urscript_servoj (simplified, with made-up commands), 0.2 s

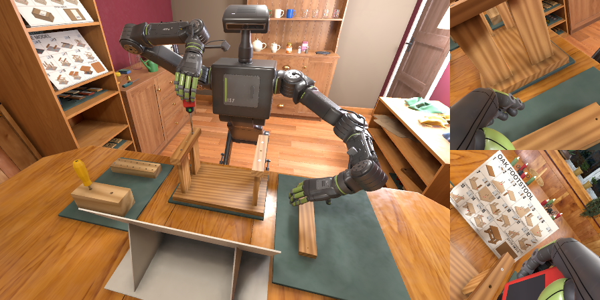R joints 137 43 -92 126 93 -89 69, 372 -124 1134, 11 -14 -98, 98 20 8, 36, tips 6 19 123, 22 68 125, 5 72 126, -13 76 121, -28 74 109. L joints 65 47 -58 60 108 -102 -73, 473 320 843, -28 1 -96, 3 100 1, 96, tips 15 12 123, 21 -106 124, 4 -106 126, -12 -106 121, -27 -101 104. Torso joints 347. Base. Camera 1055 164 1397, -81 -20 -56, -24 97 0
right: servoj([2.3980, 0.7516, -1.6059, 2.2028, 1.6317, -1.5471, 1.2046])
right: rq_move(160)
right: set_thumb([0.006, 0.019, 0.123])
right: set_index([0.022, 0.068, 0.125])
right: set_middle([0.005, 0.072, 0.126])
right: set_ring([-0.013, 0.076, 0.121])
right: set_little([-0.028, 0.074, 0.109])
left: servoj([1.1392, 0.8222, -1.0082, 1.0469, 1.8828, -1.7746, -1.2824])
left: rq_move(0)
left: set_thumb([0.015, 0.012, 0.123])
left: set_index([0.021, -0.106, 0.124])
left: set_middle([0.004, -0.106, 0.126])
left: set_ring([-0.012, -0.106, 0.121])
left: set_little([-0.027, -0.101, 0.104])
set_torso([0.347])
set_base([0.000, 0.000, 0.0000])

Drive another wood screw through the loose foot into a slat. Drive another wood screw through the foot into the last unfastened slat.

right: servoj([2.3823, 0.7550, -1.6193, 2.2250, 1.6178, -1.5384, 1.2277])
right: rq_move(201)
right: set_thumb([0.017, 0.051, 0.115])
right: set_index([0.021, 0.054, 0.120])
right: set_middle([0.005, 0.063, 0.123])
right: set_ring([-0.013, 0.073, 0.121])
right: set_little([-0.027, 0.074, 0.109])
left: servoj([1.1405, 0.8200, -1.0088, 1.0434, 1.8821, -1.7757, -1.2830])
left: rq_move(1)
left: set_ring([-0.012, -0.107, 0.121])
left: set_little([-0.028, -0.104, 0.102])
